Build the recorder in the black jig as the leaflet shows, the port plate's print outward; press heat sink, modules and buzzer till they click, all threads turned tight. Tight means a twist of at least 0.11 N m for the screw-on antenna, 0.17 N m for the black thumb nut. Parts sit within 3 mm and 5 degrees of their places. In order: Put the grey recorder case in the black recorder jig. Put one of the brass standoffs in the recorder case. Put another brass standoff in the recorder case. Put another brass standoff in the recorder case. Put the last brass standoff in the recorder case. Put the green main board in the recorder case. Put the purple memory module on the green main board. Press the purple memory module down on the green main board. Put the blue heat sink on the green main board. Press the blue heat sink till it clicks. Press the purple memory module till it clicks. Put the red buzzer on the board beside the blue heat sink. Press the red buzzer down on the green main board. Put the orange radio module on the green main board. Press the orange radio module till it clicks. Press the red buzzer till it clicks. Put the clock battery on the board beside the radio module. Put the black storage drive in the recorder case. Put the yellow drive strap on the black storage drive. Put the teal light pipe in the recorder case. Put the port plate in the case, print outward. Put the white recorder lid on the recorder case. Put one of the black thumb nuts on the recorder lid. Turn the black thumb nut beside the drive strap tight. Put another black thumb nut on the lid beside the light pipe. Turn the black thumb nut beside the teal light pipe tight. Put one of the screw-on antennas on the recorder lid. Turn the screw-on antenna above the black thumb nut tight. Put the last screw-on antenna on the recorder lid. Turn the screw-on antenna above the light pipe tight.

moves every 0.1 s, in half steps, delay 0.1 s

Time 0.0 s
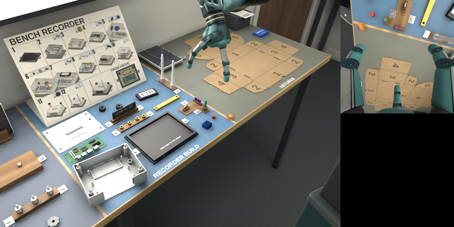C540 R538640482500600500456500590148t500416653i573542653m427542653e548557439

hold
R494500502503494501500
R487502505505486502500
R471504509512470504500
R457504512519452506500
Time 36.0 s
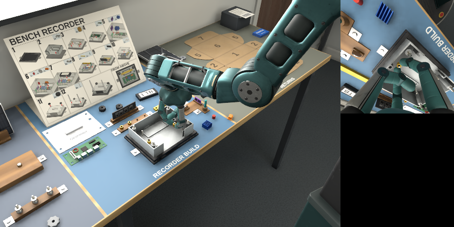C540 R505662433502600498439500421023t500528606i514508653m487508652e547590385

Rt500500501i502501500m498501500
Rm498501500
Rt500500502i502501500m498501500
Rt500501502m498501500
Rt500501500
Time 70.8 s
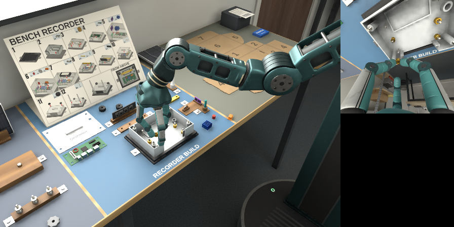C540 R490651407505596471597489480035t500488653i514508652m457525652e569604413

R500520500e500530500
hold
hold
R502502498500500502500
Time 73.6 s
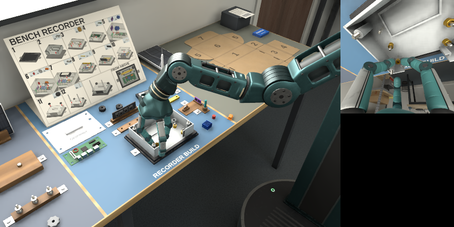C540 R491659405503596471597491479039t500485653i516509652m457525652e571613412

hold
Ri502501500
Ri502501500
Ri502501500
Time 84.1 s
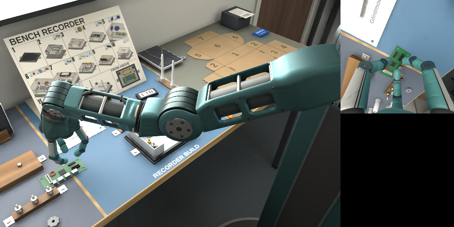C540 R430655392500600500568500426027t500478653i519511652m481511653e506598366

R497504486t500501500i499499500m501500500
R499506474500502500500
R500510458500504500500
R500512450500506500500
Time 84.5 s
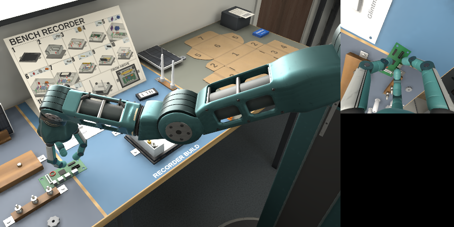C540 R429656388500600500567500426025t500479653i518510652m482511653e506598365

R500512454500506500500
R501508464
R501504480
hold
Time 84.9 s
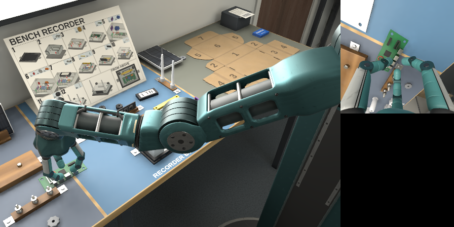C540 R429659380500600500565500424025t500479653i518510652m482510653e506599360

hold
hold
R498504500
R500510500
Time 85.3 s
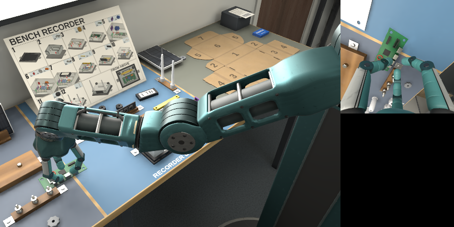C540 R429659379500600500565500424025t500479653i518510652m482510653e506600360

R500516502500502500500
R502522502
R500524502
R502524500
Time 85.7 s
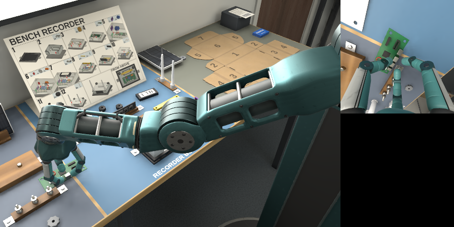C540 R429662379500600500564500423025t500479653i518510652m482510653e506599360

R500516500
R500510500
hold
hold
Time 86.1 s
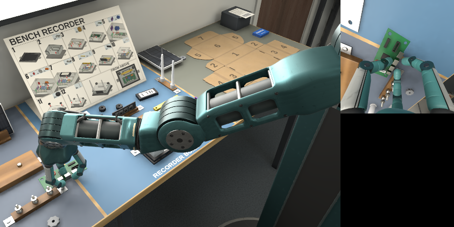C540 R429665380500600500564500423025t500479653i518510652m482510653e506598360

hold
Rt500505500i496498500m505497500
hold
Rt500505500i496498500m505497500
Rt500501499i496498500m505497499
Rt500500499i496498500m501500499
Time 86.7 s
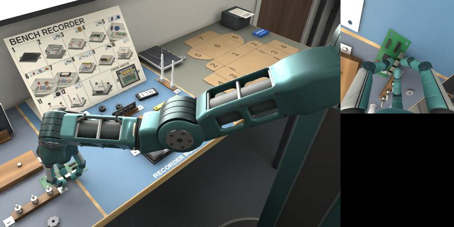C540 R429665380500600500564500423017t500483653i515508652m485508653e506598360

Rt500504499i498499499m504498498
Rt500509497i494496496m508496496
Rt500513495i490494494m512493494
Rt500513494i488493493m513492493
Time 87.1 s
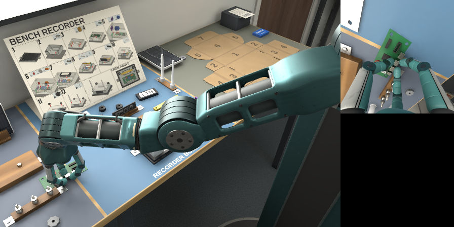C540 R429665380500600500564500423013t500484653i512507652m488507652e506598360

Rm512493493
Rt500512494i490493494m510493494
Ri491494494m510493494
hold
R500498500i491494494m509493494
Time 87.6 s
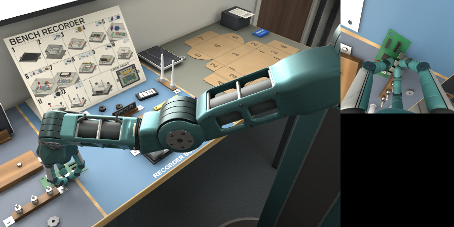C540 R429665380500600500564500423010t500484653i511506651m490506652e506599360

R500494500i492494495m509493494
R500488500i492494495m509493494
R500482500i493493495m508493495
R502472500t500513494i493493496m508493495
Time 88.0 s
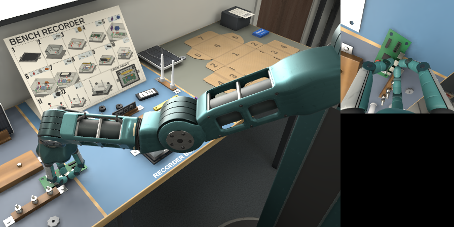C540 R429664380500600500564500423010t500483653i510506651m490506651e506599360

R506466498i493493496m508493495
R516456497i493493496m508492495
R530448495i494493495m508492495
R548442492i494493495m507492495
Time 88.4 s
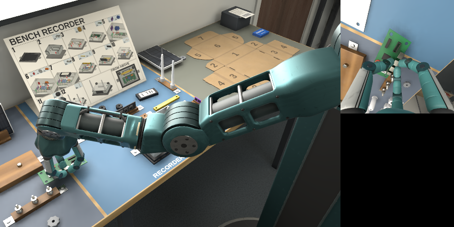C540 R431656379500600500564500423010t500483653i510506651m490506651e508602360

R558440488i494492495m507492495
R556448490500500498500i494492496m507492495
R540462492i494492495m507492495
R522478495i495492495m507492495
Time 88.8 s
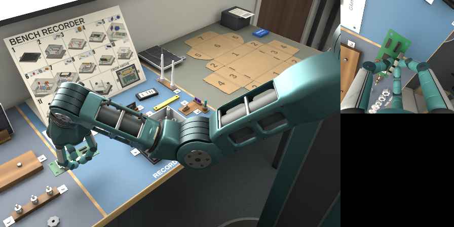C540 R442645377500600500564500423010t500483653i510506651m490506651e515610359

R508492498t500514493i495492496m506491495
Ri495492496m506491495
R500500500i495492496m506491495
Ri495492496m506491495
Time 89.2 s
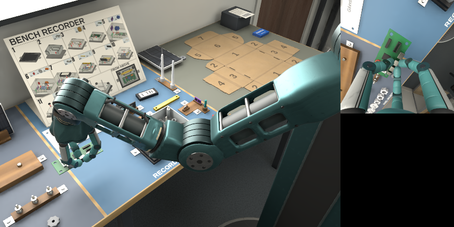C540 R444644377500600500564500423010t500483653i510506650m490506651e516612358

Ri495492496m506491496 B497500500
Ri496492496m505491496 B488500500
Ri496492497m505491496 B475500500
Ri496491497m505491496 B461500500
Ri496491497m505491496 B450500500
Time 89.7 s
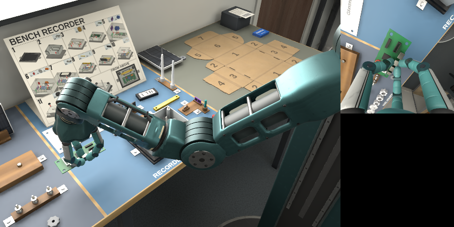C540 R446644379501600500564500423010t500483653i510506650m490506651e519611362

Ri496491496m505491496 B441500500
Ri496491496m505491496 B436500501
Ri496491496m505491496 B433500501
Ri497491497m504491496 B433500501
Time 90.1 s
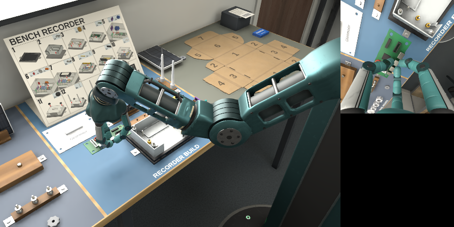C540 R463643396500600500564500423010t500484653i510506651m490506652e535611377

Ri497491497m504491496 B436500500
Ri497491497m504491496 B442500500
Ri497491496m504491496 B452500500
Ri497491496m504491496 B464500500
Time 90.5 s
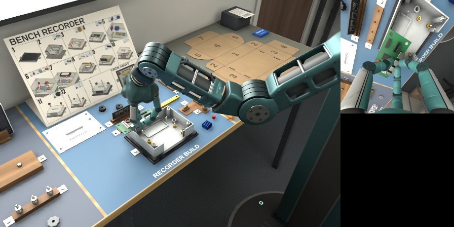C540 R482643415500600500564500423010t500484653i511506651m490506651e554612396

Ri497491496m504491496 B476500500
Rt500515492i497491496m504491496
Ri497491496m504491496
Ri497491497m504491496
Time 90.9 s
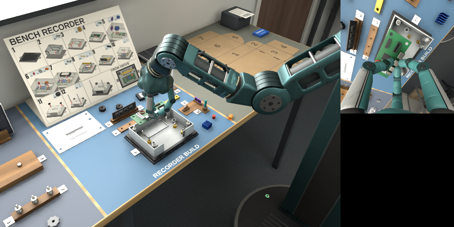C540 R490643422500600500564500423010t500484653i511506650m490506651e562612404

Ri497491497m504491496
Ri497491497m504491496
Ri496491497m504491497
Ri497491497m504491497
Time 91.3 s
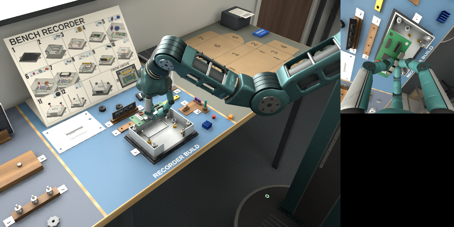C540 R489644421500600500564500423010t500484652i511506651m490506651e561612403

Ri497491497m504491497
Ri497491497m505491496
Ri497491497m505491496
Ri497491497m505491496
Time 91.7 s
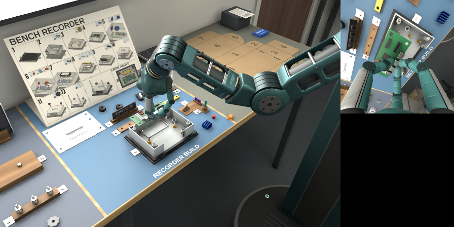C540 R489644422500600500564500423010t500484652i511506651m489506652e561611403

R504502498i497491497m505491496
R510506494i497491497m505491496
R523514485502498502500i497491497m505491496
R537524479504496504500i497491497m505491496
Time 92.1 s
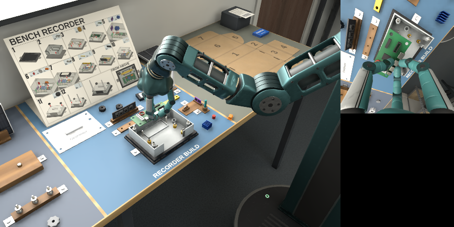C540 R490644421500600500564500423010t500484652i511506651m490506652e562612403

R547530472506496506500i497491497m505491496
R549532472506496506500i497491497m505491496
R541528474504496504500i497491497m505491496
R529520483504498502500i497491497m505491496
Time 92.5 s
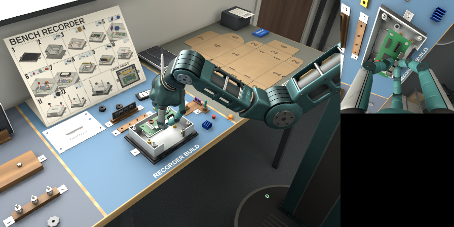C540 R499650416496600503566505425010t500484652i511506651m490506652e572621400

R516510489502498502500i497491497m505491496
R508506496i497491497m505491496
Ri497491497m505491496
Ri497491497m505491496
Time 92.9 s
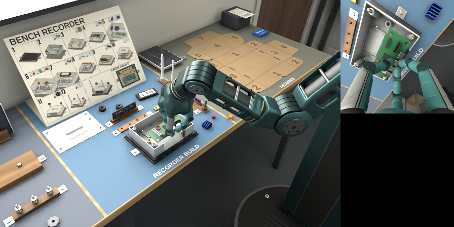C540 R503652414495600505567507426010t500484652i511506651m490506652e577625398

Ri497491497m505491496
Ri497491497m505491496
R498502500i497491497m505491496
R498508500i497491497m505490496
R496516500500500502500i497491497m505490496
R498522502i497491497m505491496
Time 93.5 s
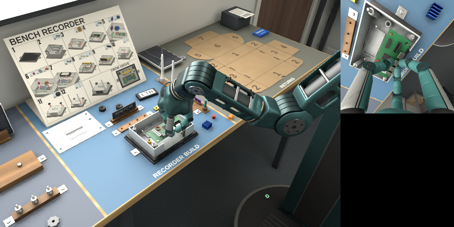C540 R503653414495600505567507426010t500484652i511506651m490506652e577625398

R500528502i497491497m504491496
R500526500i496491497m504491496
R500522500i496491497m504491496
R500516500i497491497m504491496
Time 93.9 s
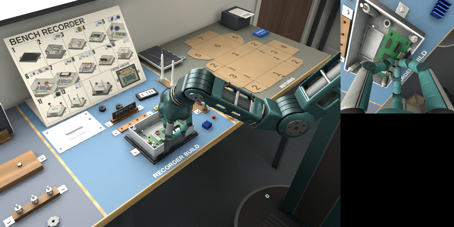C540 R502658414494600505567507426010t500484652i511506651m490506652e579626398

R500510500i497491496m504491496
R500504500i497491496m504491496
Ri497491496m504491496
Ri497491497m504491496
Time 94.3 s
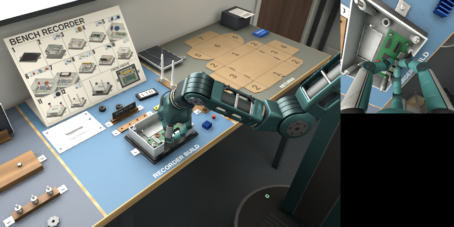C540 R502661414494600505567508426010t500484652i511506651m490506651e580627398

Ri497491497m504491496
Ri497491497m504491496
Rt500508496i498495498m502495498
Rt500499500i499500500m501500500
Ri501500500m499500500
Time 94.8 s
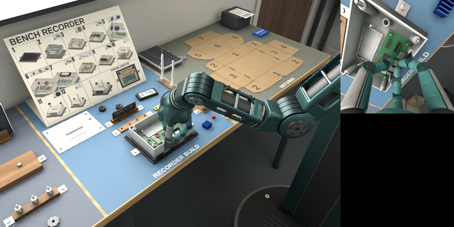C540 R502661414494600505567508426011t500483653i511506651m489506651e580627398

Rt500499500i502501500m498501500
Rt500499500i502501500m498501500
Rt500498499i503502500m497502500
Rt500497499i504502500m496502500
hold
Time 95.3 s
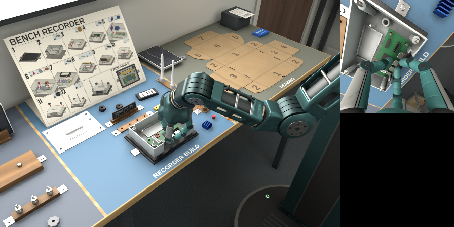C540 R502661414494600505567508426017t500480653i513508651m487508651e580627398

Rt500499500i503502501m496502501
hold
Rt500501500i502501501
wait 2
R500496500
R500488500e502488500
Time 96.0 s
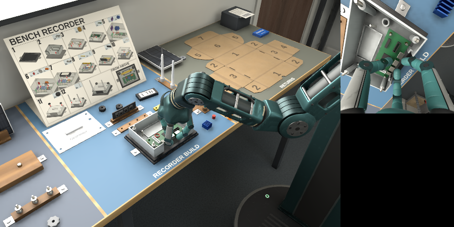C540 R502661414494600505567508426024t500479652i517510652m483510652e580627398

R500474500e502472500
R500460500e502458500
R500448500m499501500e500454500
R500442500e496454500
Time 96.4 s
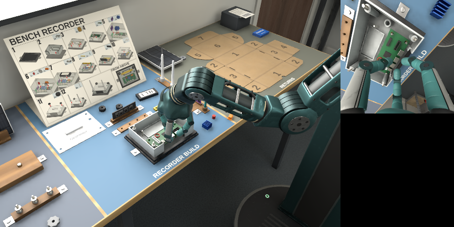C540 R502656414494600505567508426024t500479652i517510652m483510652e580622398

R500450500e498456500
R500456498498500500500e500458500
R500460498e502458500
R500458500e502458500
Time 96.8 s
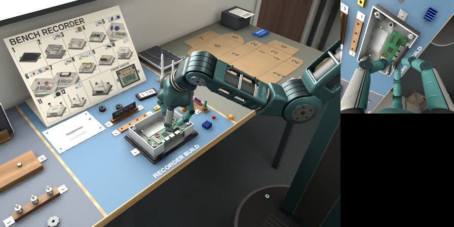C540 R502645414494600505567507426025t500479652i517510652m482511652e579613398

R500458500e502458500
R500460500e502458500
R500458500e502458500
R500456500e500458500
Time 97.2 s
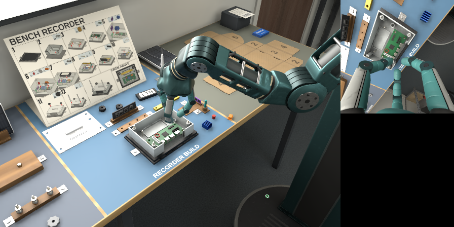C540 R502637414494600504567507426025t500479652i517510652m481511652e579604398

R500458500e500458500
R500462500e502458500
R500470500e506460500
R500482500e504474500
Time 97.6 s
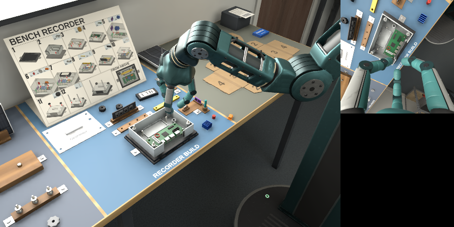C540 R502628414494600504567507426025t500479652i517510652m481511652e579595398

hold
hold
hold
hold
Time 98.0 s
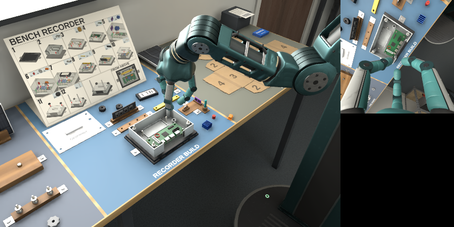C540 R502626414494600504567507426025t500479652i517510652m481511652e580592398

Rt500495500i498499501m503498501
hold
Rt500495500i498499500m504498500
R500500500t500494500m503498499
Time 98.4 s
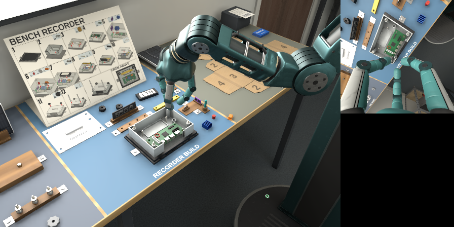C540 R502626414494600504567507426025t500474652i516509653m484509653e580592398

Rt500494500
Rt500493500
Rt500493500
Rt500492500
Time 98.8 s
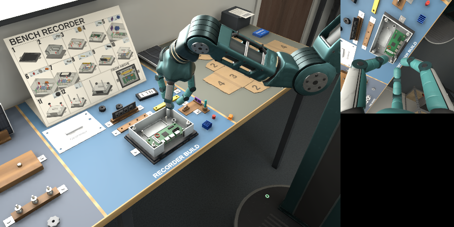C540 R502626414494600504567507426028t500467652i515509652m486508652e580592398

hold
hold
hold
hold
R504506510
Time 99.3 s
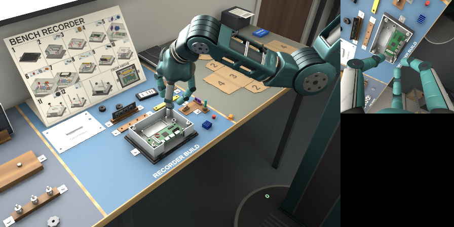C540 R502626414494600504567507426033t500460652i515509652m486508652e580592398

R511514524500498500500
R520528547500498498500
R529538567500498498500
R537552587498498496500
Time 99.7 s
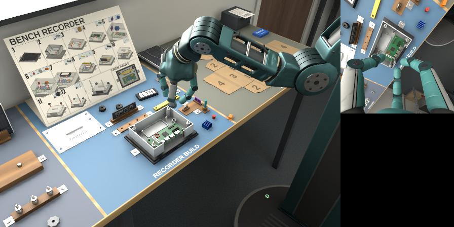C540 R505630421495600504568507427033t500460652i515509652m486508652e582593400

R540558599498498498500
R542562604498496498500
R544560602498496496500
R544562602
